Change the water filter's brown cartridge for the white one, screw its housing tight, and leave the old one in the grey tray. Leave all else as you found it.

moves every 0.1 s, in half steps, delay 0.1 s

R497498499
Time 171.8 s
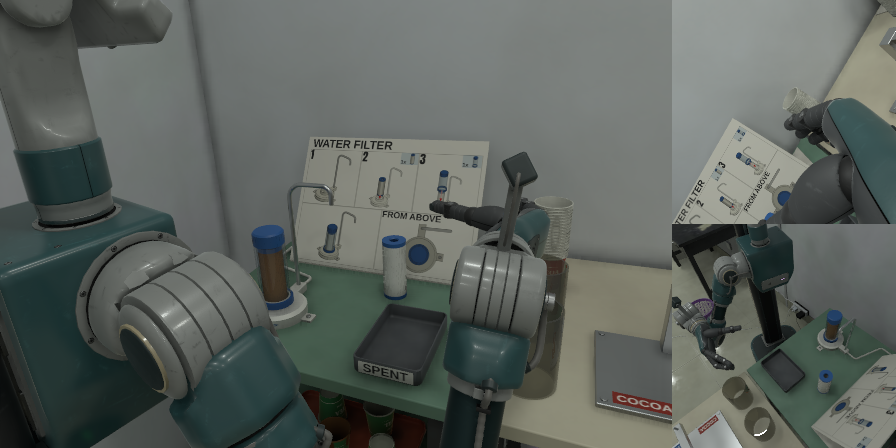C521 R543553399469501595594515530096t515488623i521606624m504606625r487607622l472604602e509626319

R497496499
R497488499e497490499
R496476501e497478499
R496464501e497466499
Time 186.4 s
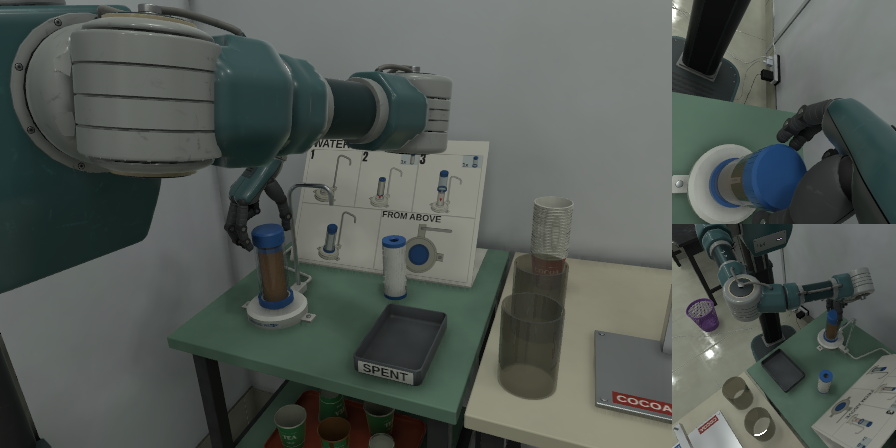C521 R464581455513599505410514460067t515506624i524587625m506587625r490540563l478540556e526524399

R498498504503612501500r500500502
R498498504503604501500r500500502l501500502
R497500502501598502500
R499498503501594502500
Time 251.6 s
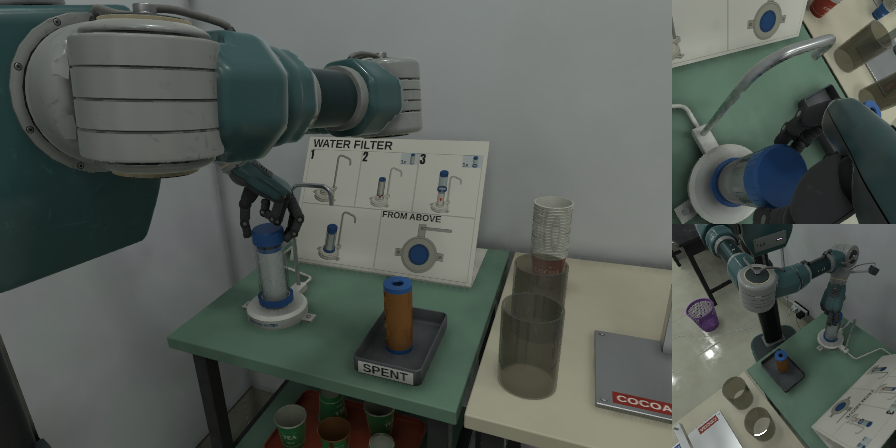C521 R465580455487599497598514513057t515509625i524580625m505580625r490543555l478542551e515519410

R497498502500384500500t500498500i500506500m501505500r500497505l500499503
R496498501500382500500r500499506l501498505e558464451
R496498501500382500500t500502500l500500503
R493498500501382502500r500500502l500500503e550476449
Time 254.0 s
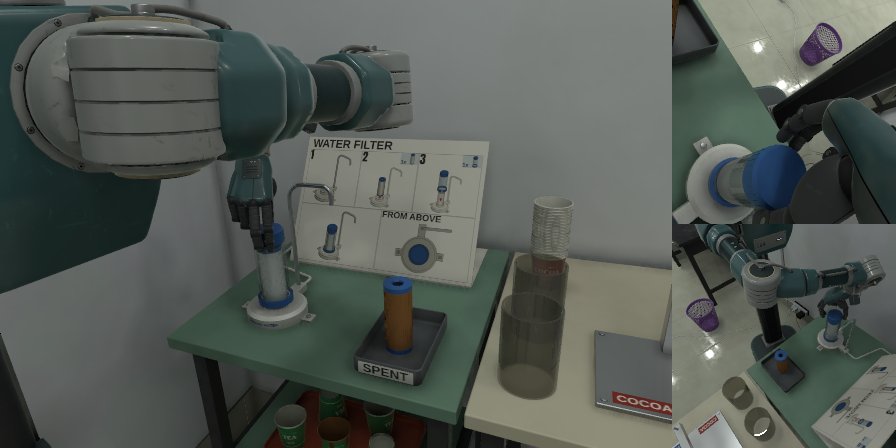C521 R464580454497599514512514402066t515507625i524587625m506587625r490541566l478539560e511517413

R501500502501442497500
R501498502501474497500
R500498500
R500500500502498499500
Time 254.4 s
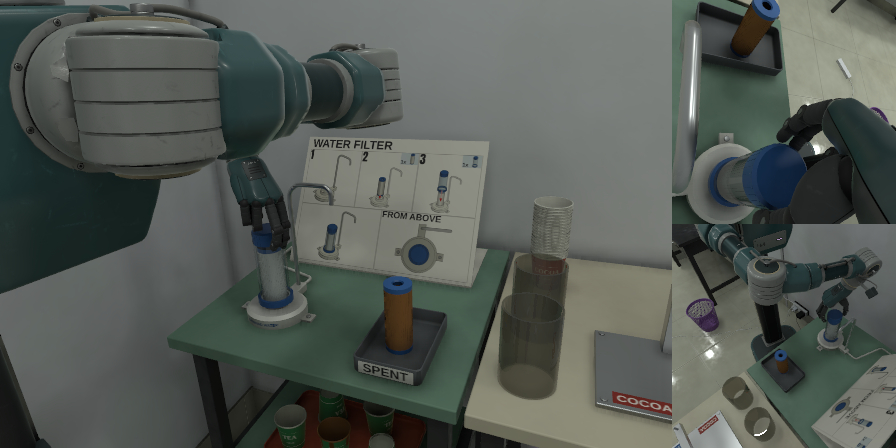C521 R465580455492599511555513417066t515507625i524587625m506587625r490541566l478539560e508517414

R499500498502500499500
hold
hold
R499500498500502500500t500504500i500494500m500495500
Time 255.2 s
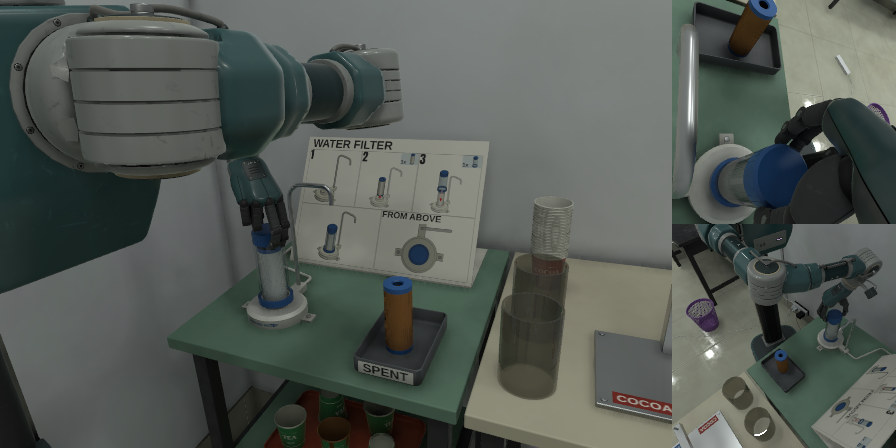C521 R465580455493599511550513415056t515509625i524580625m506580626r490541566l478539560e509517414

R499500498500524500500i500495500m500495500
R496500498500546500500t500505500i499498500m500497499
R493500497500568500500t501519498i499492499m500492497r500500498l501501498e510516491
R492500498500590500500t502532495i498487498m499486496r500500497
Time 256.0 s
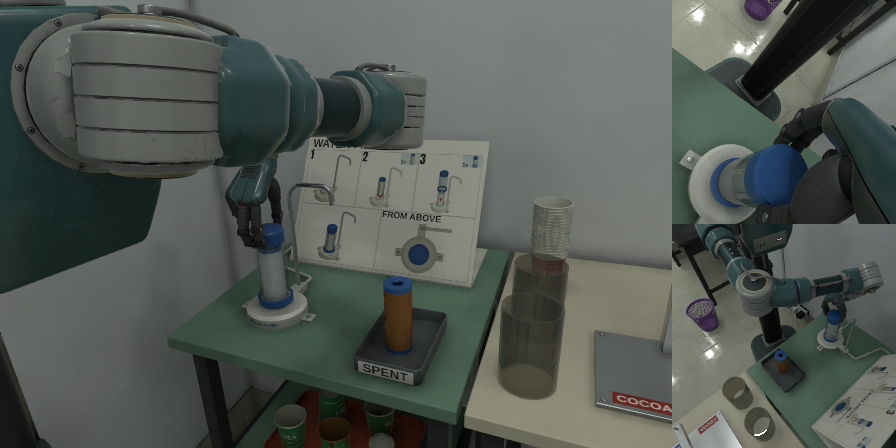C521 R464580454508599510441513420051t515511625i524577625m506577625r490541562l479540556e518525407

R495500503502616499500r500500497l501501498
R498500504502618499500e557504445
R499500506501616502500r500501497l500501498
R501500504501610502500
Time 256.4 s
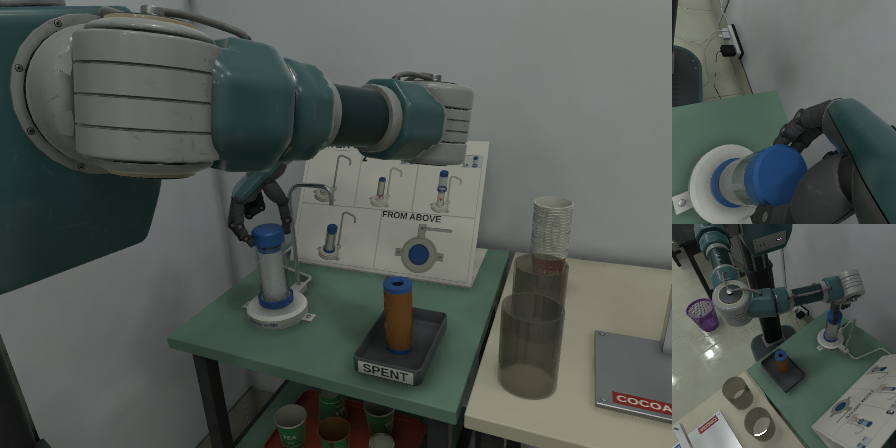C521 R464581455514599502402514483051t515512625i524577625m506577625r491541559l479540554e527526398

R501500504502606499500e537486458
R501500504502600499500t502535492r499501499l500501498
R502500503502596499500e518498476
R502498503500594500500
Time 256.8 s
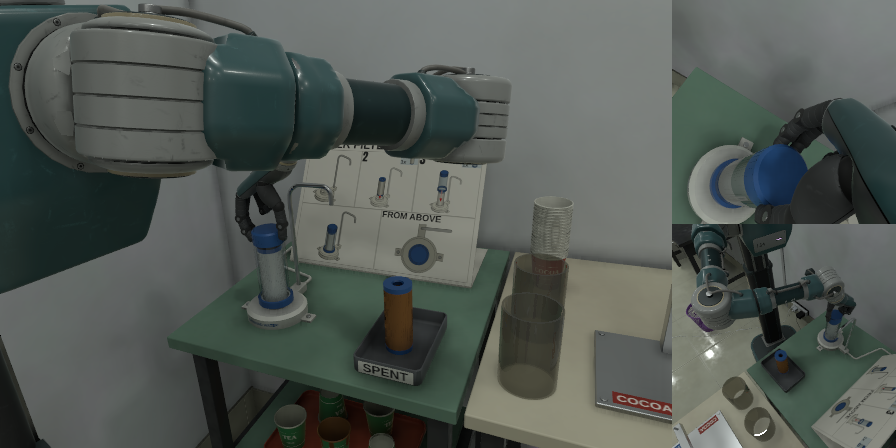C521 R464581455511599492419513556051t515512625i524577625m506578625r490542557l478541551e535524389

R504498502500596500500r500501499
R504500502499598498500
R503500501499604498500
R504498499499612498500
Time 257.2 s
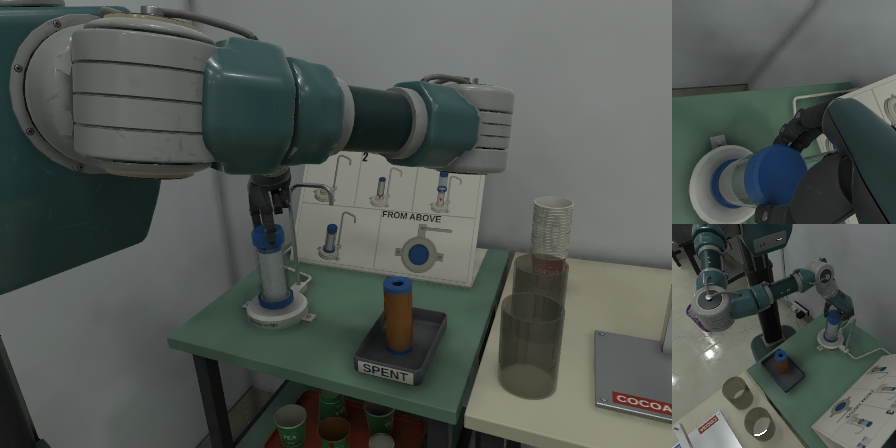C521 R464581456501599486486514598051t515512625i524577625m506578625r490543556l478542551e534528389

R504498499500616500500e456530542
R503498498500618500500
R502498496497618499500e443514555
R501500494497618499500e447466565
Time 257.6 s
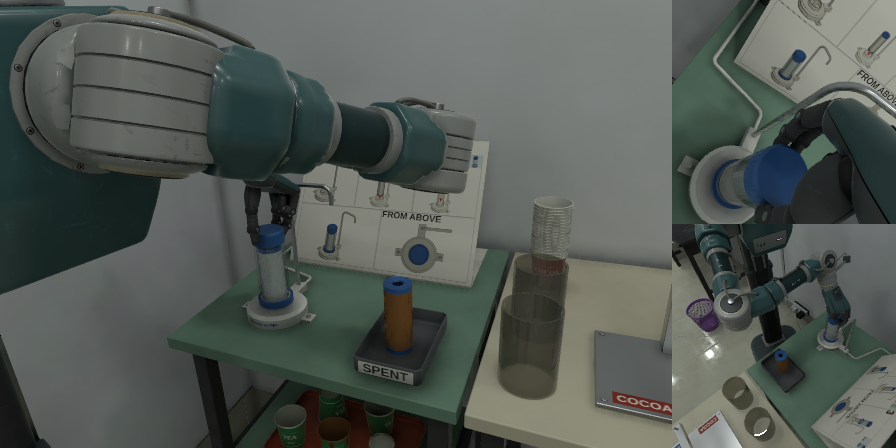C521 R465581456490599490567514573051t515511625i524577625m506577625r490543556l478542551e524534398

R500500493497618499500e449430568
R500500493497616499500e453428559
R500498493498600501500e463464537
R498498494498576501500
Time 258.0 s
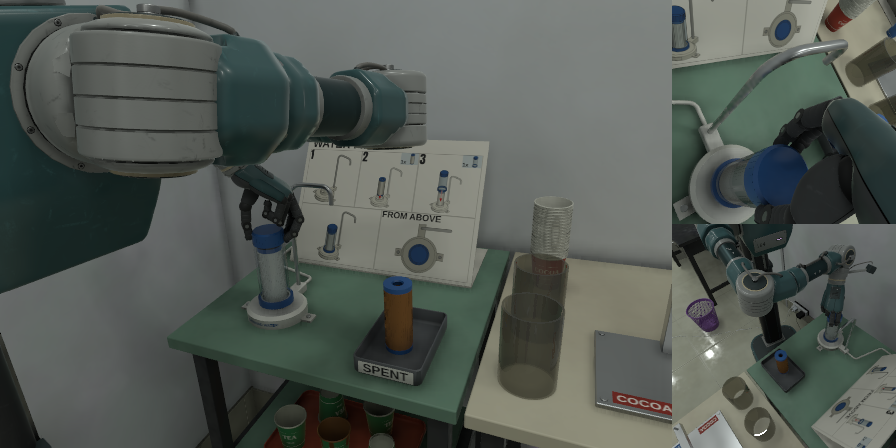C521 R465581455487599500599513500051t515511625i524577625m506577625r490543556l478542551e514522410

R498498494498544501500
R498498497500516500500t501535491
hold
hold
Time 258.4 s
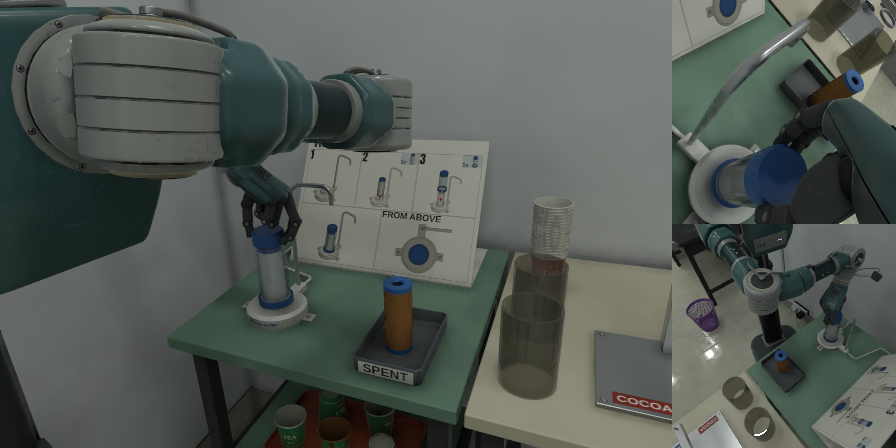C521 R465581455488599503597513480051t515511624i524577625m506577625r490543556l478542551e511525411

R498498497501496502500t500522497i499489498m500488497
R498498497501492502500t500504500i500498500m500498500
R499498498501486502500t500499500i500501500m500501500
R497498499501478502500t499499500i500501500m500502500
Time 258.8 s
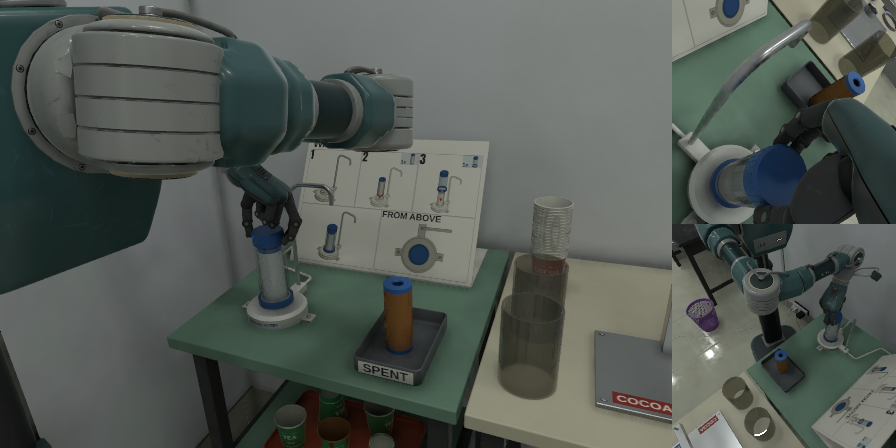C521 R466581455487599502598513485054t516509625i524578625m506578626r490543556l478542551e512524411

R498500501500456500500t499499500i500502500m500502500e517476493
R499500503500432500500t499498500i500502500m500502500e528444491
R498498504500410500500t499495500i500507500m500507500r500499502l500499502
R495498503500392500500t500497500i499507500r500499504l500499503
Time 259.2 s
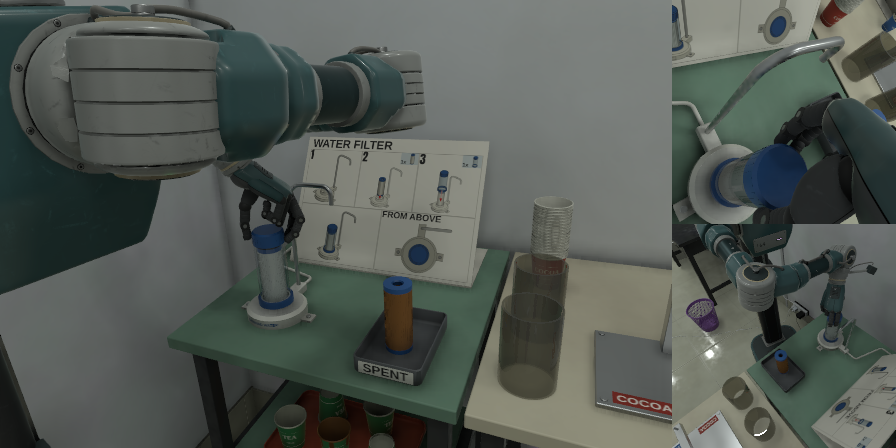C521 R465581455487599495594513531061t515507625i524582626m506582626r490542556l478542551e517515409

R497498502500384500500t500499500r500497505l501497504
R497498502501382502500t500501500r500499506l501498505
R496498501501382502500l500500503e556472447
R493500500503382501500t500501500r500501503l500500503
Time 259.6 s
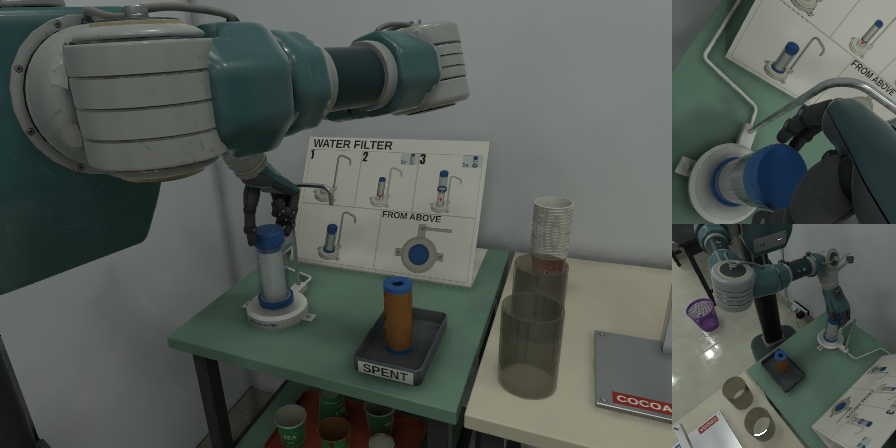C521 R465581456495599486536514592066t515506625i523587625m506587626r490540563l479539557e528509399

R493498500503390501500r500500502
R494498499501398502500r500500502l500500502
R496500501501408502500
R496500501501416502500r500500501
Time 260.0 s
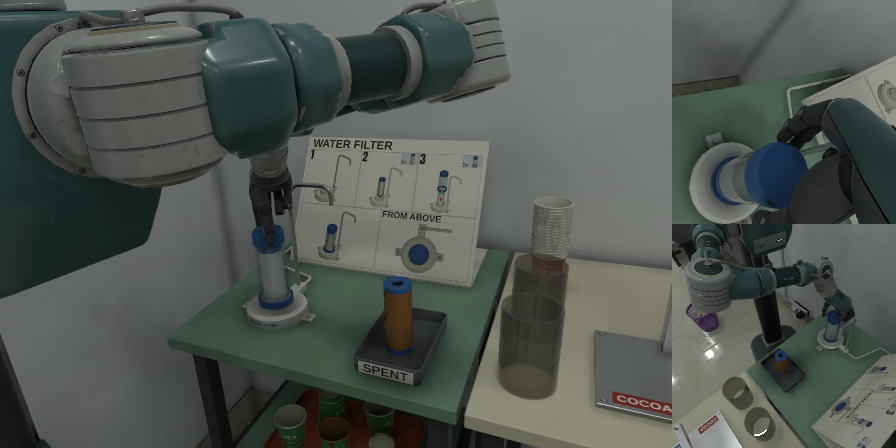C521 R464581455506599487461514591066t515506625i523587625m506587626r490541566l478539559e534506392

R496500501500422500500
R496500498500424500500
R494500499501424502500
R496500498500422500500e497568502
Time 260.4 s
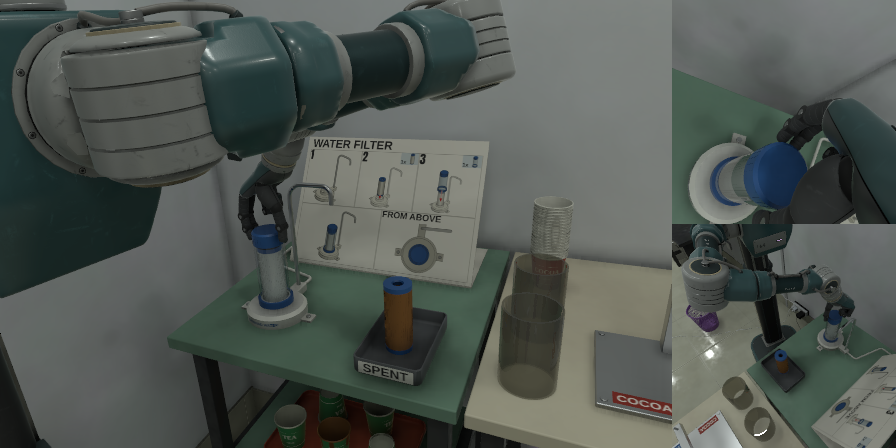C521 R464581455511599491422514560066t515506625i523587625m506587626r490541566l478539559e535506392

R495500496500414500500e485592510
R497502495500400500500
R498502494502390499500
R497500495502384499500
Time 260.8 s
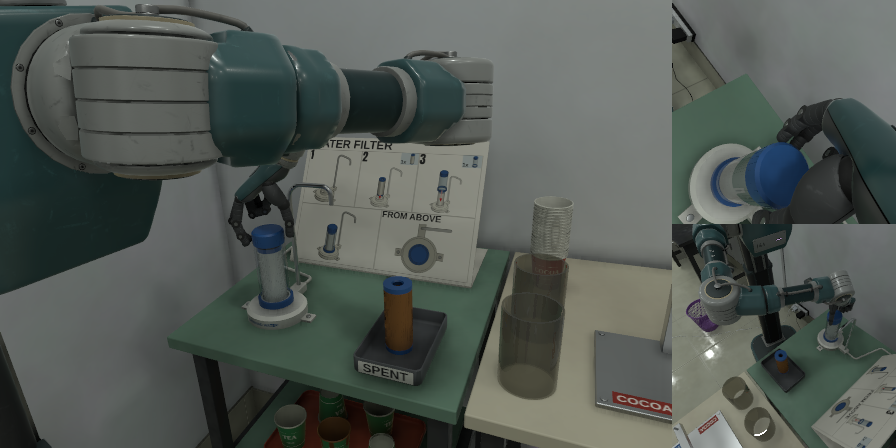C521 R464581455513599502402513486066t515506625i523587625m506587626r490541566l478539559e529521397

R499500496501382497500
R501500497501380497500e440492555
R501498497501380497500
R503498498501382497500e445480544
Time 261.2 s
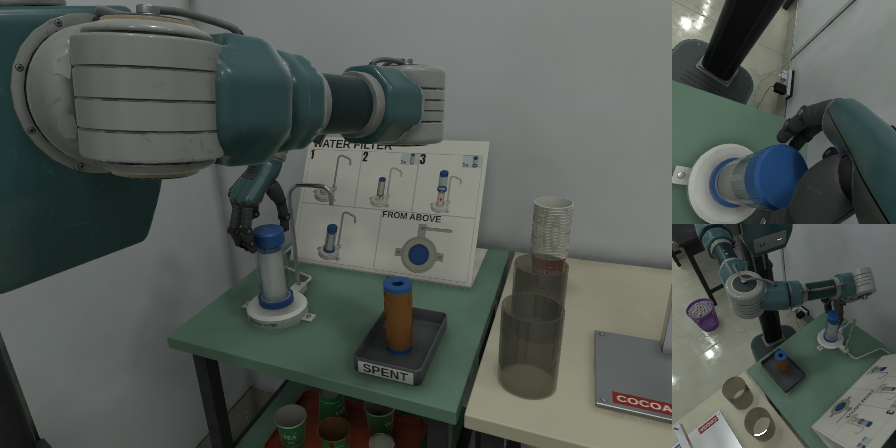C521 R464581454506599512449513415066t515506625i523587625m506587626r490541566l478539559e517521408

R503500498501392497500
R504500499499412496500
R503500501499442496500
R500498500501474497500
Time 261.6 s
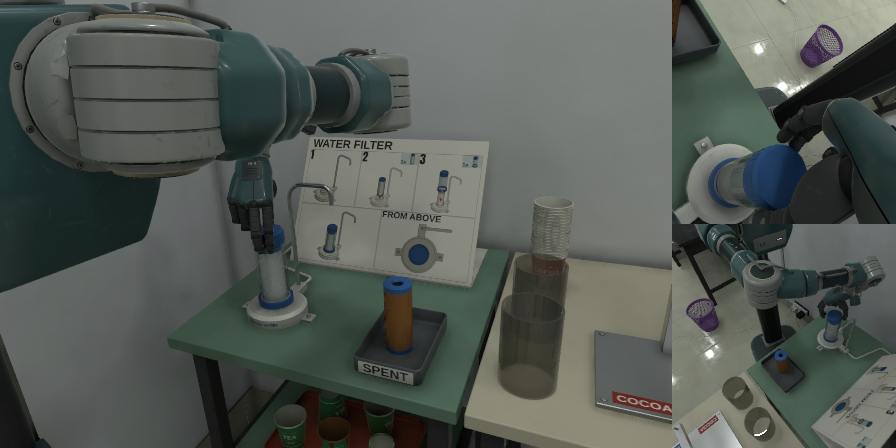C521 R465581454498599513510513401066t515506625i523587625m506587626r490541566l478539559e510518413

R499500498502492499500
hold
hold
R499500498500504500500t500504500i500495500m500495500e502496499
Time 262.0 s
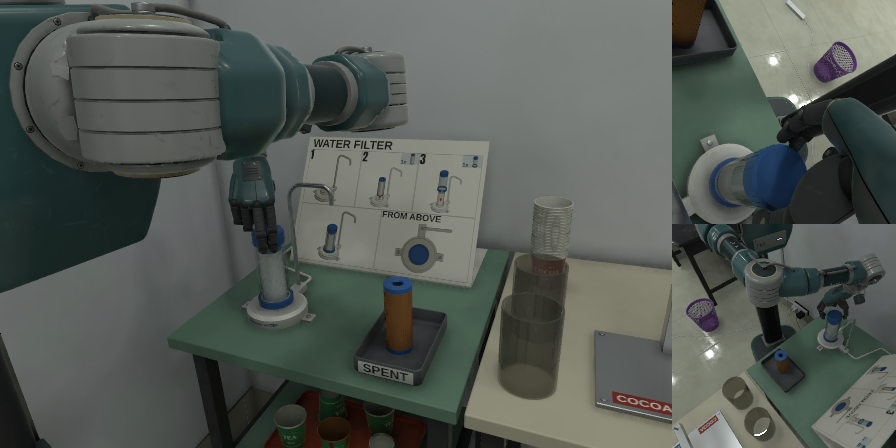C521 R465581454498599513514514402066t515506625i523587625m506587626r490541566l478539559e510518413

R499500498500506500500e499494503
R500498500500508500500t500504500i500495500m500495500
R499498498500510500500t500499500i500495500m500495500
R499498498500514500500i500495500m500494500
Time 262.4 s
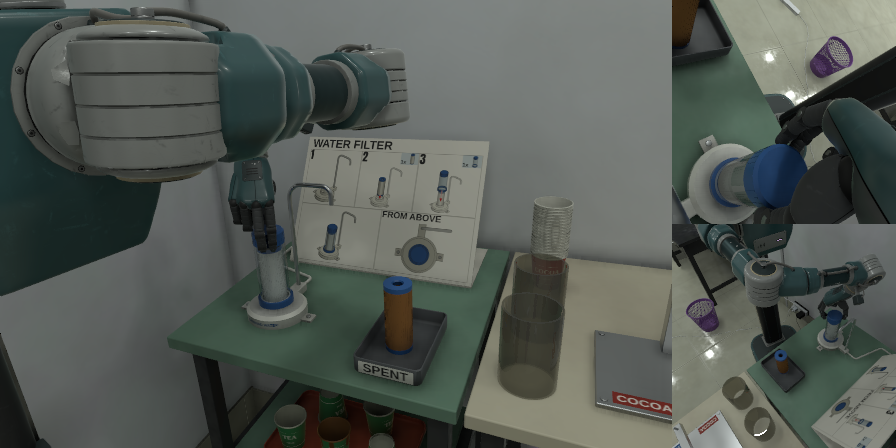C521 R465581454498599513508513401057t515509625i523581626m506580626r490541566l478539559e511517413

R496500498500524500500i500495500m500494500
R497500499500544500500i500499500m500499500
R496500501500566500500t501513499i500495499m500494498r500500499l501500499
R496500501500588500500t502526497i499488498m500488496r500500497l501500497e532512476
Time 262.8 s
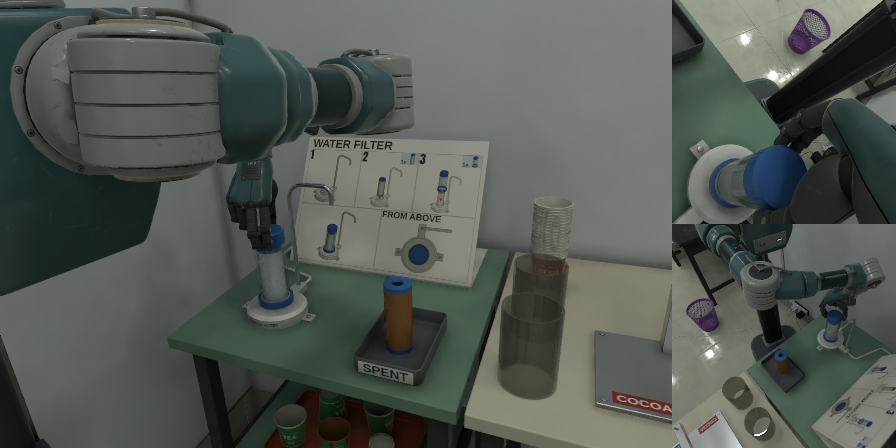C521 R465581454503599513477513404054t515509625i524577625m506578626r490541566l478539559e513520411

R494500502500602500500t502535493i498483497m499482494
R495500503500606500500r500500497l501500497e548512460
R495500503501608502500t502535492i498481496m499480494r500500497
R498500504502608499500r500500497l500500498e555502449
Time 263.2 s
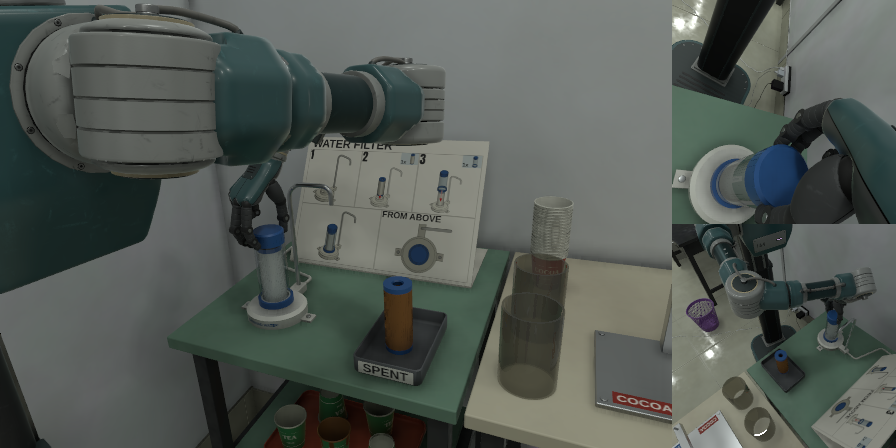C521 R464581454511599507416513448051t515511624i523577625m506577625r490540562l479539555e523522403

R498500504502608499500r500500497l500500498
R499500506502608499500e547486451
R502500506503606501500r500501497l500501498
R502498506501600502500
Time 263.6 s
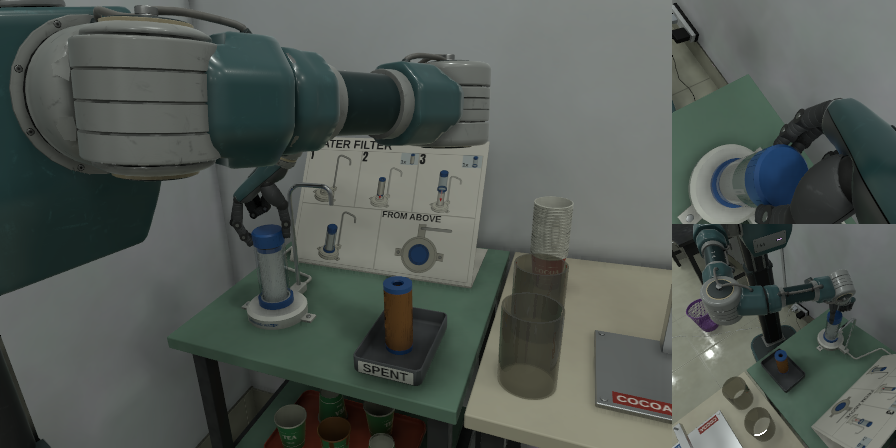C521 R464581455513599496404514525051t515512624i524577625m506577625r490541559l479540553e533520393

R502498503500594500500
R502498503501588497500m500479494r499501498l500501499e514498481
R502498503501582497500
R504498502502574499500
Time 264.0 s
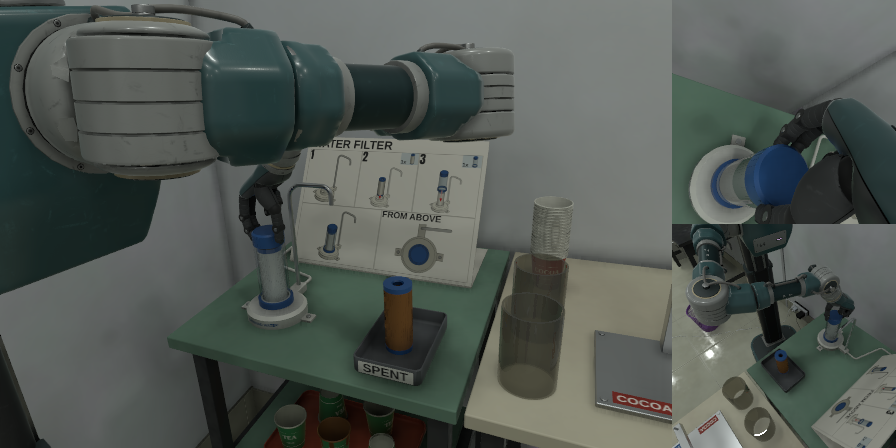C521 R464581456508599489440514579051t515512624i524577625m506578626r490542556l478541551e536519389

R503498501502562499500
R503498501499554498500
R503498501499550498500
R502498499499550498500e488504515
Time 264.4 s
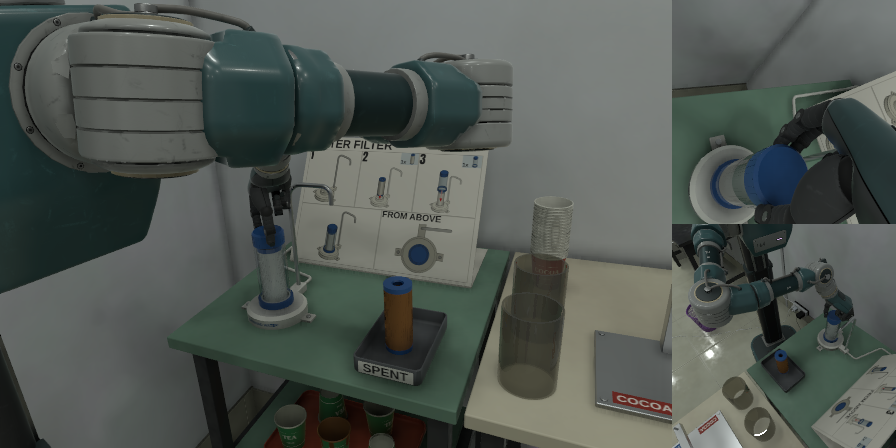C521 R464582456502599487478513597051t515512624i524576625m506577626r490542556l478541551e535522390

R502498499499552498500
R503498498499552498500
R503498498499552498500
R503498498499552498500
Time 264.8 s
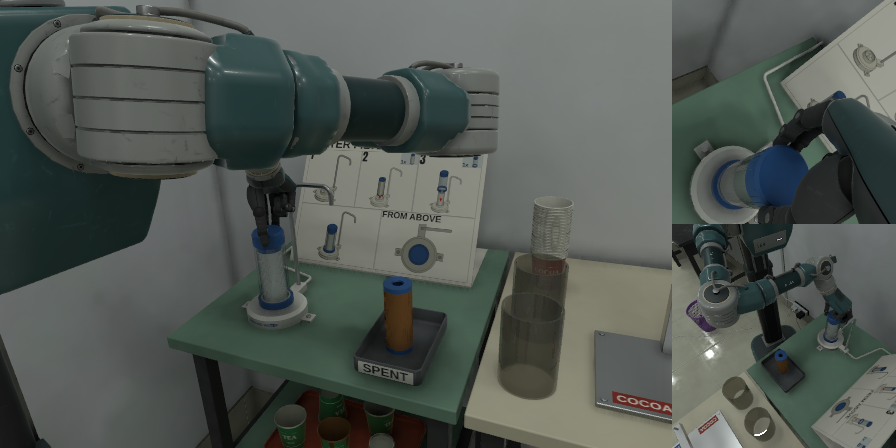C521 R464582456497599487515513598050t511512624i525576625m507578626r490542556l478541551e532524393

R505498497499554498500t508535492r500501500
R505498497498546497500e481502522
R505498497496532498500t512535492m498478493
R505498497496524498500t516534493
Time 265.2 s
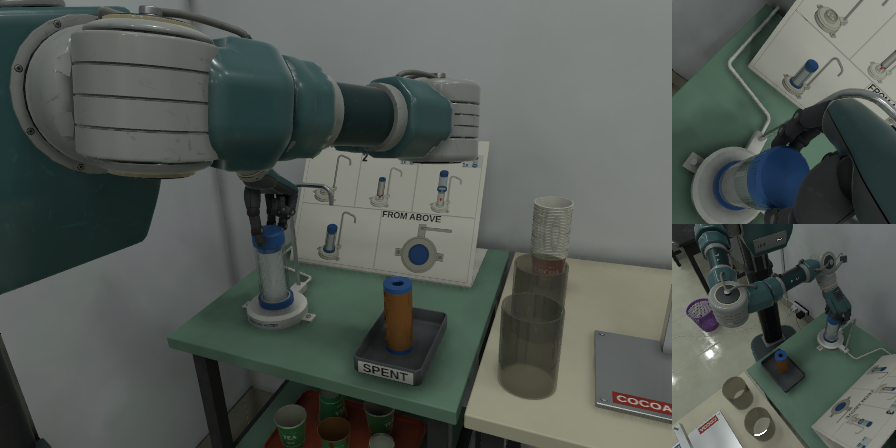C521 R464582456493599489543513589049t505512624i526574625m507578626r490543556l478541551e529526397

R501500497500498500500t519535493
hold
Rt520535492i495483496
hold
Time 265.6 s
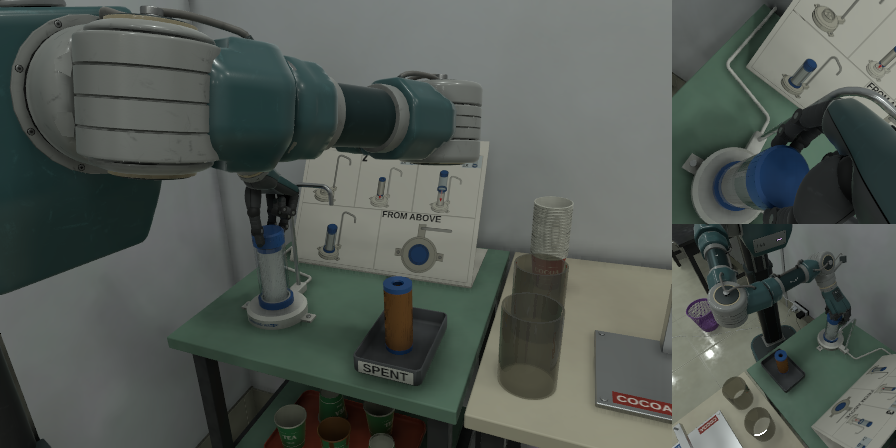C521 R464582456493599489540512591050t508512624i526575625m507578626r490543556l478541551e529526396

Rt520536491
Rt516531494i496484497m499481495
R499498498499502498500t508513499i498493499m499492498
R499496498499500498500t500499500i500500499m500501500
R499496498499498498500t500499500i500501500
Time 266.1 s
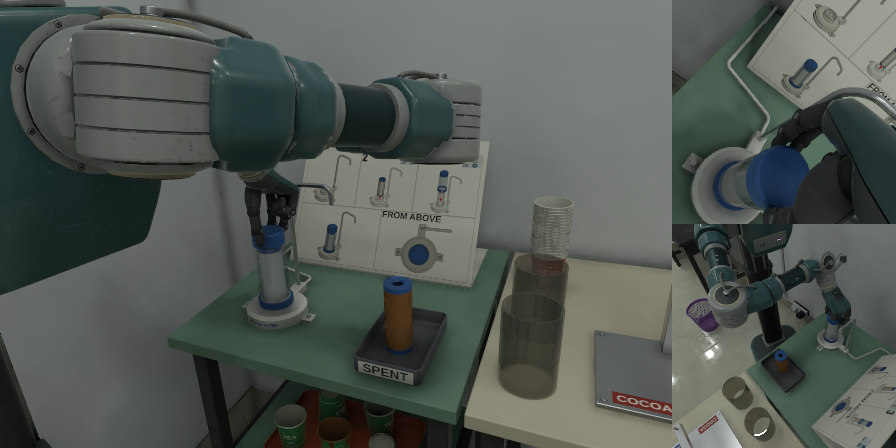C521 R464582456493599489539513591051t508511624i526575626m506578626r490543556l478541551e529526396

R499494498499496498500t500499500i500501500m500501500
R496480498500494500500t500499500i500502500m500502500
R496464498501494502500t500496500i499504500m500504500
R508450487506498513500t503494500i498511500m500509499r500499504l500499504
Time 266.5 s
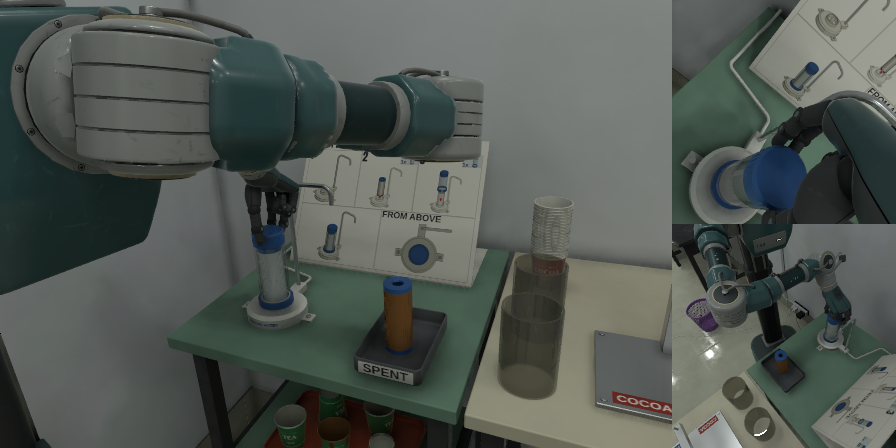C521 R464579456494599489535513593056t508509624i526579625m506581626r490543556l478541551e530524395

R520444472513502527500t505495500l500499503e556494429
R535446455522510540500t505498501i499506500m500504500r500497504l501497504e571510387
R541454443529516550500t504500500i499501500r500499505l501499504e572530350
R543460439534518554500t502501500l501500504e560542324
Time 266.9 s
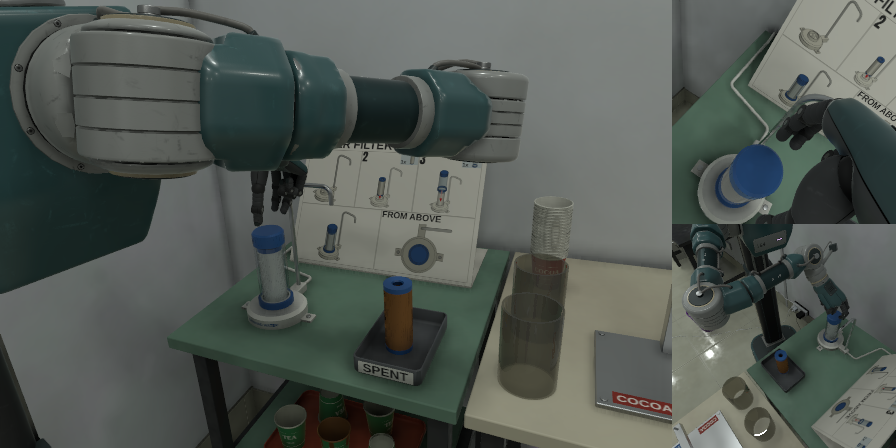C521 R469567450471596502537509593071t513504624i525589626m506589626r490540561l479539556e544526373

R540464441534516554500r500501503e538538317
R532470452529514546500t501501500r500500502l500500502e518526341
R521478464524512535500e505514376
R511490481515506522500e497506427
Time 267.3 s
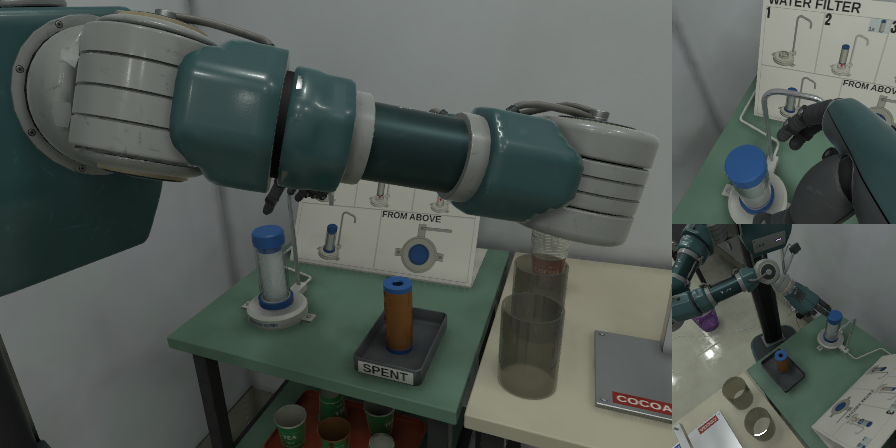C521 R477559439441576528546503589069t515505624i524589626m506589626r490540565l479539559e549531340

hold
R498500501
hold
hold
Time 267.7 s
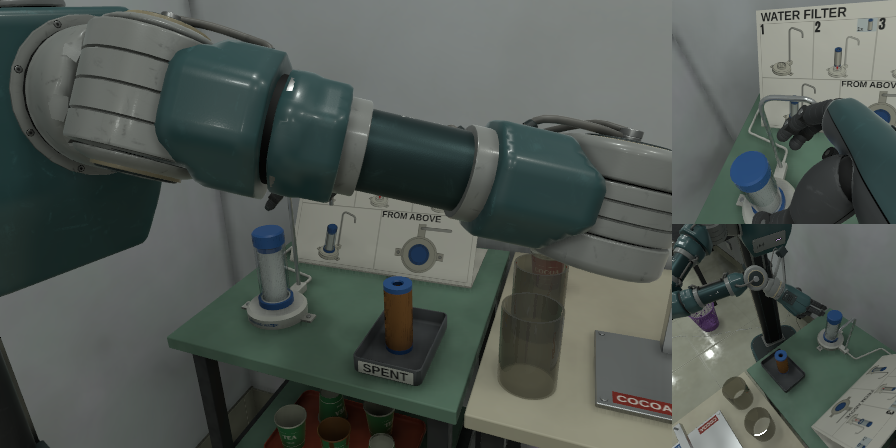C521 R477558438437571532547502588069t515505624i524589626m506589626r490540566l478539560e549532337

hold
hold
hold
hold
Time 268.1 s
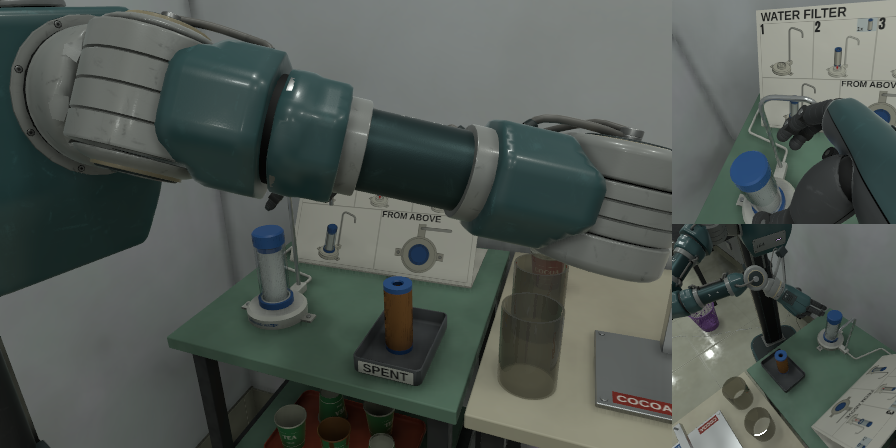C521 R478558437437571532547502588069t515505624i524589626m506589626r490540566l478539560e549532337

hold
hold
hold
hold
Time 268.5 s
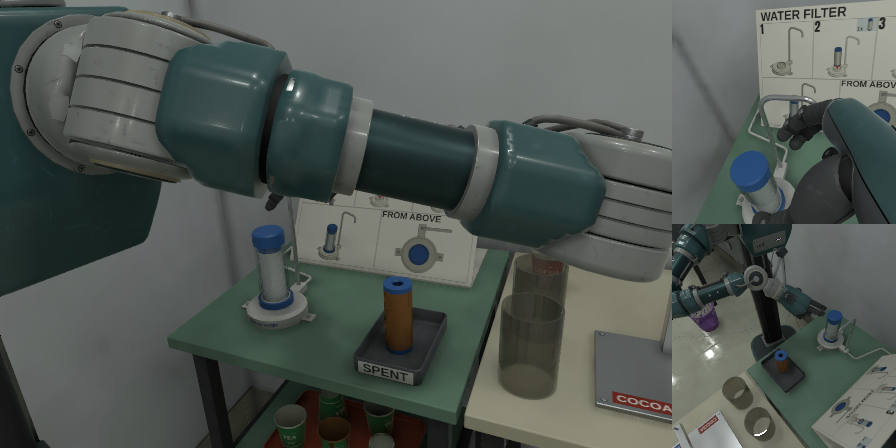C521 R478558437437571532547502588069t515505624i524589626m506589626r490540566l478539560e549532337

hold
hold
hold
hold
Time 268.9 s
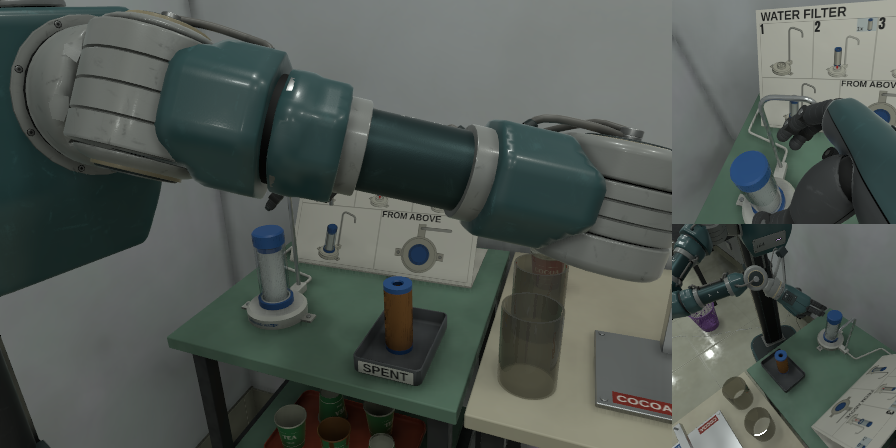C521 R478558437437571532547502588069t515505624i524589626m506589626r490540566l478539560e549532337

done
